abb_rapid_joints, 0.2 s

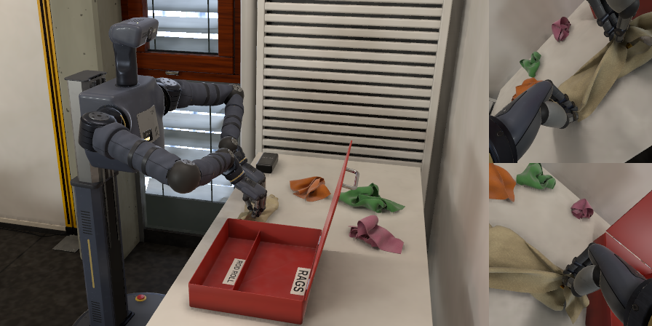R joints 78 15 -101 106 -145 81 -81, 491 40 854, 2 4 -100, 100 5 2, 0, tips 17 33 123, 21 47 125, 3 43 124, -12 49 119, -28 49 109. L joints 72 62 -109 131 17 -64 90, 428 208 816, 3 -1 -100, -100 5 -3, 0, tips 15 -36 125, 21 -50 125, 4 -52 126, -13 -48 122, -27 -49 110. Torso joints 681. Base. Camera 1031 -1624 1747, -31 87 -38, 94 33 0
T_ROB_R: MoveAbsJ [77.6,15.3,-101.4,106.3,-144.6,80.5,-81.4], vmax, fine, tool0;
T_ROB_R: g_MoveTo 0.0;
T_ROB_R: Set_thumb [16.8,33.0,122.8];
T_ROB_R: Set_index [20.9,46.9,124.5];
T_ROB_R: Set_middle [3.5,43.4,123.7];
T_ROB_R: Set_ring [-12.1,48.7,119.1];
T_ROB_R: Set_little [-27.9,48.8,109.4];
T_ROB_L: MoveAbsJ [71.6,61.7,-108.9,130.9,17.2,-64.2,90.0], vmax, fine, tool0;
T_ROB_L: g_MoveTo 0.0;
T_ROB_L: Set_thumb [15.2,-36.1,125.3];
T_ROB_L: Set_index [21.4,-49.5,125.4];
T_ROB_L: Set_middle [4.1,-51.7,125.7];
T_ROB_L: Set_ring [-12.7,-47.9,121.8];
T_ROB_L: Set_little [-27.4,-48.9,109.5];
Set_torso [680.6];
Set_base [0.0,0.0,0.0];

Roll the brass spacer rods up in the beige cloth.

T_ROB_R: MoveAbsJ [77.6,15.2,-101.4,106.2,-144.5,80.5,-81.5], vmax, fine, tool0;
T_ROB_R: Set_thumb [20.7,68.0,105.0];
T_ROB_R: Set_index [18.1,24.8,112.1];
T_ROB_R: Set_middle [5.3,36.3,119.5];
T_ROB_R: Set_ring [-12.1,48.4,119.0];
T_ROB_R: Set_little [-27.8,48.8,109.4];
T_ROB_L: MoveAbsJ [71.4,61.7,-109.0,130.7,16.9,-64.1,90.2], vmax, fine, tool0;
T_ROB_L: Set_thumb [15.2,-40.1,124.9];
T_ROB_L: Set_index [21.0,-46.7,124.9];
T_ROB_L: Set_middle [4.1,-47.7,125.5];
T_ROB_L: Set_ring [-12.6,-47.4,121.6];
T_ROB_L: Set_little [-27.5,-49.3,109.4];
